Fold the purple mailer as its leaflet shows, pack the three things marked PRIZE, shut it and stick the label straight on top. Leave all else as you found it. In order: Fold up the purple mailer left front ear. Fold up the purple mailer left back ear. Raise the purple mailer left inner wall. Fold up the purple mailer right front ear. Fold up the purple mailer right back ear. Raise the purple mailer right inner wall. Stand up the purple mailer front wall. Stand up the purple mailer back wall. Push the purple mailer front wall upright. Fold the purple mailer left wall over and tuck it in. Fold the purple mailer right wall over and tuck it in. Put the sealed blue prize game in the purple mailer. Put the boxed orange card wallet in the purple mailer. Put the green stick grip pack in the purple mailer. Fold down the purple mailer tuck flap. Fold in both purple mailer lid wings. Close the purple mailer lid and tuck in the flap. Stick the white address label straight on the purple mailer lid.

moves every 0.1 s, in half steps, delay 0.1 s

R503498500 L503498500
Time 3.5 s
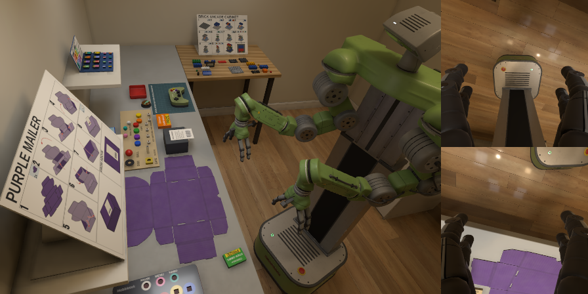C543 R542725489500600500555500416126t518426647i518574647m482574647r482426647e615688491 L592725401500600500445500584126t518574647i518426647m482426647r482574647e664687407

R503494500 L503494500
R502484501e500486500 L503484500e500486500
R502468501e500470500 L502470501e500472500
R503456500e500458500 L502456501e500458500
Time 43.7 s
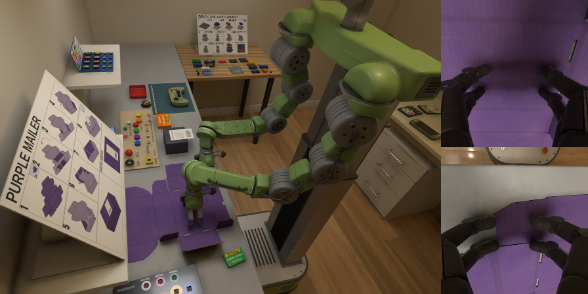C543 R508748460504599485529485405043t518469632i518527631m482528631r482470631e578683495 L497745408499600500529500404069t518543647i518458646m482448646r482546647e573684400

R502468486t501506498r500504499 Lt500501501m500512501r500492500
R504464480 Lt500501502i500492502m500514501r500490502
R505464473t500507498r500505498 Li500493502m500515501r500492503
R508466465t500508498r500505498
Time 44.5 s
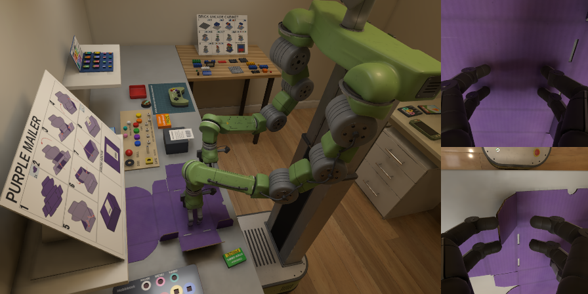C543 R511733452504599485529485405037t519474629i518527631m482528631r482475629e576681495 L496745408498600500529500404070t519544647i518458646m482454646r482545646e573684400

R511506452t500501501 Lm500510501
R510516454t499499502r500496503 Lt500501500m500511501r500500502
R509528455t499497503r500494504
R509542458493500496500t499495503r500492504
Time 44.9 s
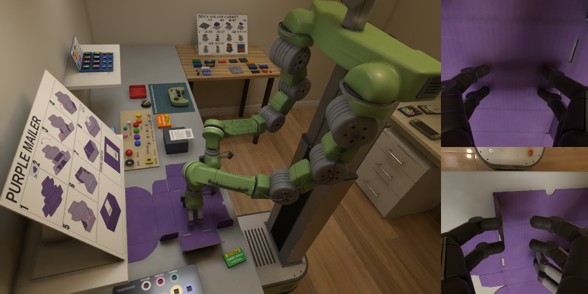C543 R514733442504599485529485405033t519478628i518527631m482528631r482479628e574681493 L497745408498600500529501404070t518544646i518458646m482454647r482544646e574684400

R509548458485500496500t500495503
R507546464485500496500r500498500
R505546473487500497500t500497501r500500499 Lt501500501i500495502m500503500r500500501
R501532483491500498500t500498500 Lt501500502m500504500
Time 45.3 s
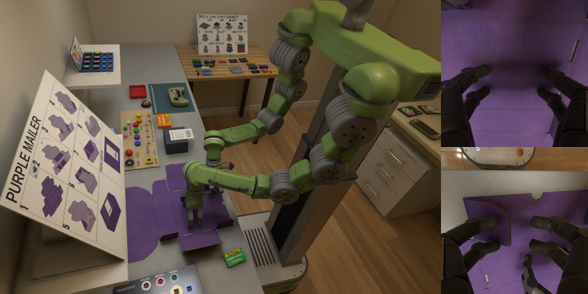C543 R517742434506597479528478407039t518473632i518528631m482528631r482471632e573684493 L496745408498600500529501404070t518544646i518458646m482454647r482545646e574684400

R498508493 Lm500505500r500500502
R495468506504500501500 Lt501500502m500507499
R490430518509500502500t501500500 Li500494501m500508499
R479420534513500503500 Lm500507500
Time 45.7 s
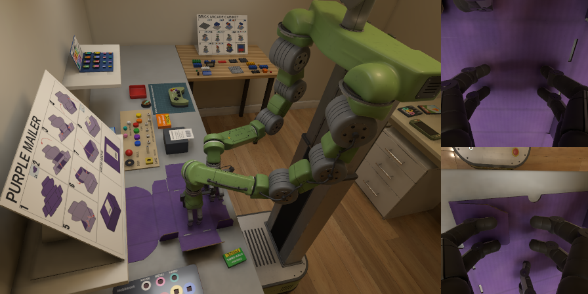C543 R517742432507597476528475407041t518471631i518528631m482528631r482472631e574684493 L496745408499600499529500404070t519544647i518458646m482456646r482544647e573683401

R465434551515500504500t500501499
R439460554510500501500
R418486548 Lt500502499i500498501m500492501r500501500
R404502540 Lt500503497i500496502m500488500r500502499
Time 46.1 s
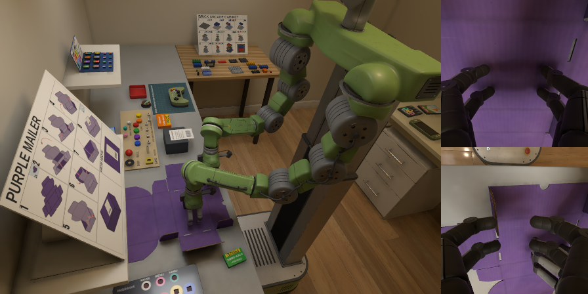C543 R510729443504599484529483406040t518472631i518528631m482528631r482472631e571680492 L496745408499600499529499404070t519543648i518457646m482462646r482543647e573683401

R400508528 Lt500503497m500485500
R400516513 Lt500503497i500498502m500484499r500503499
R399526502 Lt500500501m500486499r500504501
R398530497 Lt500499502i500500502m500492500r500501502
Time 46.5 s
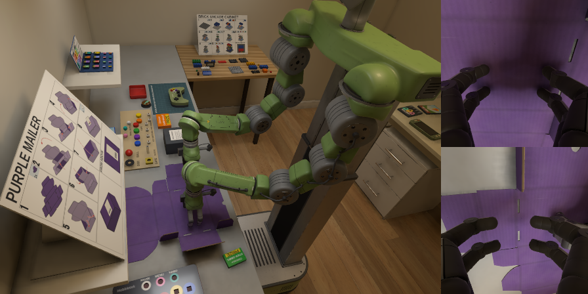C543 R490730449505599484529483406040t518472630i518528631m482528631r482472631e556679487 L497745408498600501529501404073t519546645i518457645m482452646r482544645e573684400

R399530496
R403532494 Lt500496502i500497502m500511501r500498503
R413536492 Lt500494503i500498502r500496503
R435546490500500503500 Lt500492502i500499502m500512500r500494503
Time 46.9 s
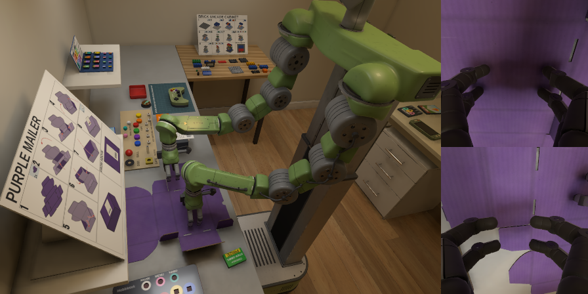C543 R468737449506599485529484406040t518472630i518528631m482528631r482472631e537675482 L496745408499600500529500404073t519546646i518457645m482446646r482544645e573684400

R459552489 Lt499491502m500514501r500495503
R480538493 Lt499490500i500500502m500513500r500497502
Lt499490499i500501503m500511501r500499502
hold
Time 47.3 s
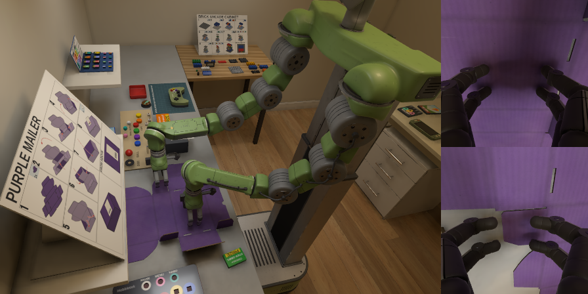C543 R459746448505599485529484406040t518472630i518528631m482528631r482472631e527672479 L497745408499600499529499404072t518544648i518457646m482458646r482543647e573683401

Lt501504498i500498501m500493500r500502499
Lt502513497i500496500m500485499r500502498
Lt502518497i500493501m500484500r500502498
R497504497 Lt501516497m500484499r500503499
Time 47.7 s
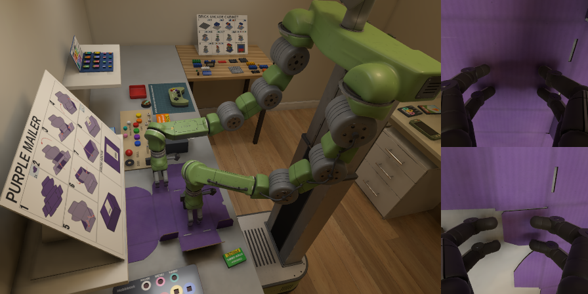C543 R459746448505599485529484406040t518472630i518528631m482528631r482472631e528672479 L496745408499600500529500404070t519544646i518457645m482462646r482544646e573684400

R497506497 Lt500500501i500496502m500484500r500504502
R498504499 Lt499491502i500499502r500500502
hold
Lt498485502i500500502m500509501r500497503
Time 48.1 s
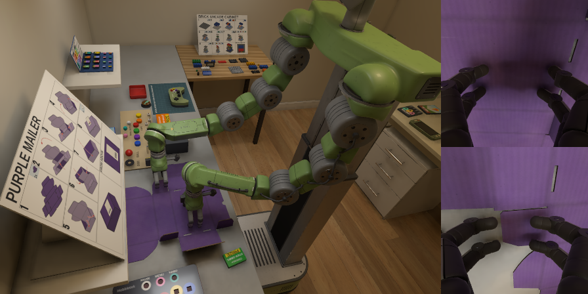C543 R458746447504599485529484406040t518472630i518528631m482528631r482472631e528672479 L497745408498600501529501404081t519553645i518456645m482446646r482543644e574684400

Lt498481502i500502503r500495503
R497506497 Lt498480501i500504503m500514501r500494503
R498510496 Lt499478500i500505503m500515500r500494503
R498514496 Lt500479498i500506503m500515499r500497502
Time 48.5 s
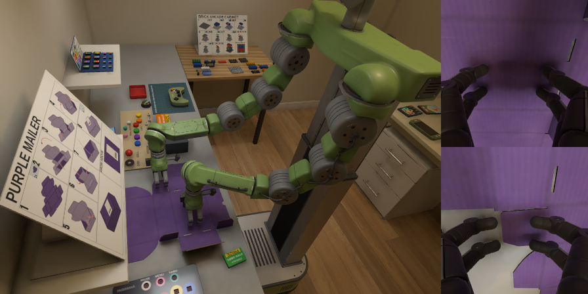C543 R459746447504599485529484406040t518472630i518528631m482528631r482472631e528672479 L497745408499600500529500404073t517545647i518456646m482452646r482542646e573683400

R497516497 Lt501484498m500513499r500499502
R500514494 Lt502515499i500499500m500494501r500503499
R502508486 Lt501520501i500496500r500503499
R503506484 Li500494500
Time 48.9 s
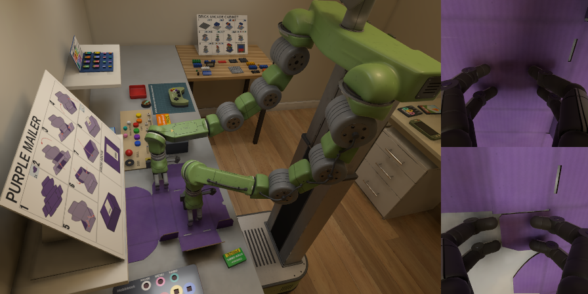C543 R459749447504599485529484406040t518472630i518528631m482528631r482472630e527672479 L496745408499600500529500404056t518530646i518458646m482465646r482544647e573683400

Lt500517500i500491501m500486500
R501500493 Lt500522499m500484500r500501501
R501490493t500503501 Lt499525499r500500502
R501480490r500502500
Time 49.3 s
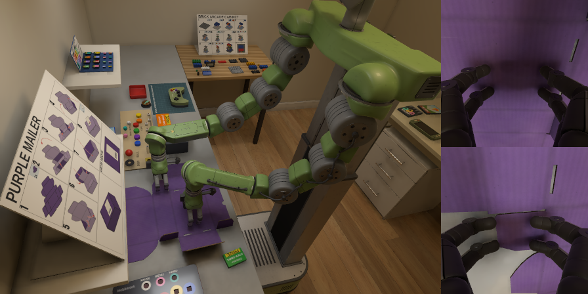C543 R459749446504599485529484406042t518470631i518528631m482528631r482470631e528672478 L496745408499600500529500404075t519549646i518458645m482459646r482545645e573684400

R502470488r500503500 Lt500486501i500498502m500498502r500500502
R503466484t501506498r500504499 Li500500503m500502503r500499503
R504466477r500505499 Li500502503m500505503r500497503
R507466470t500507497 Lt500489500i500502503m500506503r500496503
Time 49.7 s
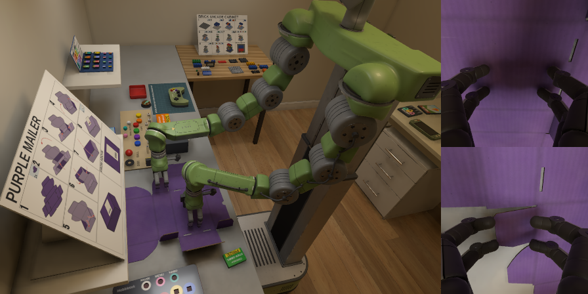C543 R459742444504599485529484406043t518469632i518528631m482528631r482469631e529672478 L496745408498600500529501404077t518550646i518458646m482454646r482544646e574684400

R511470462t500507498r500505499 Lt500489500i500500502r500496503
R512478458t500507498 Lt500497500i500496502m500505501
R513484453t500506499
R514494452
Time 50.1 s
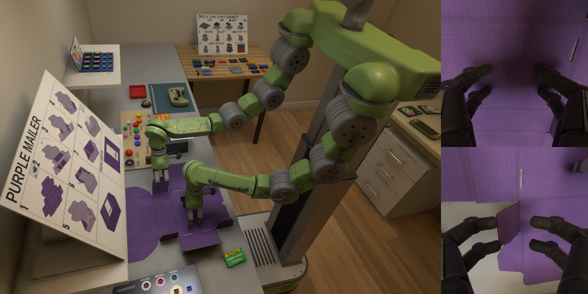C543 R461734438504599485529485406038t519473630i518528631m482528631r482474629e530670476 L496745408497600500529501404063t518538646i518459647m482456648r482545647e574684400

R513502451
R514512452t500500501r500498502 Lt500504500i500495499m500499498r500500498
R513524453t500498502r500496503 Li500493498m500496497r500501497
R512538458497500497500t499496502r500495503 Li500491498m500496497r500502497
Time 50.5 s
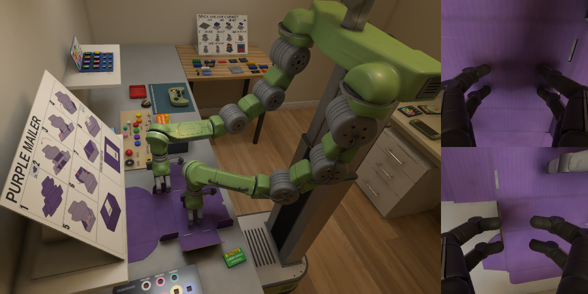C543 R464732428504599485529485406034t519478628i518528631m482528631r482477628e530670471 L496745408498600500529501404068t518541646i518458647m482455648r482544647e574684400

R511550462491500495500t499494503r500492504 Lt500505501i500490500m500499498r500503499
R508548462485500496500r500497501 Lt500508502i500493501m500502500r500504501
R507548470485500496500t500498501r500499500 Lt500510503i500498502m500505502r500501502
R507540480490500497500
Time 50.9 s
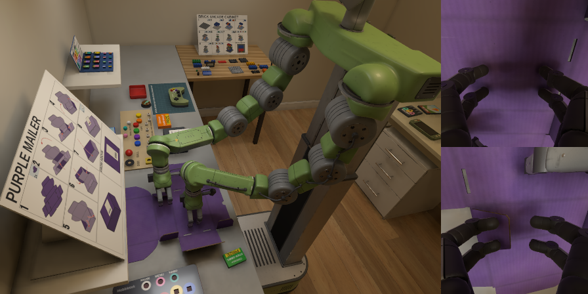C543 R467741419506598480529479407039t518473631i518528631m482528631r482472631e529670469 L496745408500600500529500404069t519541645i518456644m482453644r482545645e573683401

R502522488t501500500 Lt500503501i500501503m500505503r500497503
R497488500502500501500 Lt500503500i500501503m500506503r500494503
R495448509506500502500 Li500501502m500506503r500492502
R489424525510500503500 Lt499502499i500499502m500506503r500491502
